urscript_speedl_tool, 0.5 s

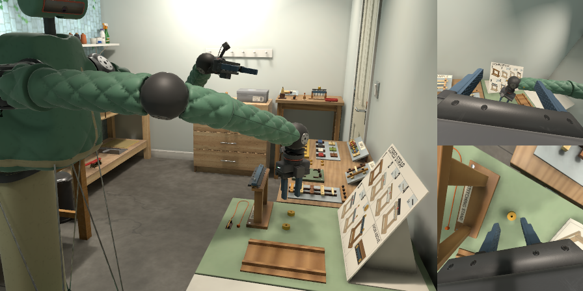R 251 517 1214, -1 100 2, 90 0 43, 44. L 102 120 1476, 73 7 -68, -66 -16 -73, 110. Base. Camera 597, 0 27 96, 100 -1 0

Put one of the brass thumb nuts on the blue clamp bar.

speedl(in_tool([-0.005, 0.004, 0.025, 0.02, -0.02, -0.05]), a=5) # right
rq_move(153) # right
speedl(in_tool([0.001, 0.002, 0.000, 0.00, 0.00, 0.00]), a=5) # left
rq_move(0) # left
set_base([0.000, 0.000, 0.000])
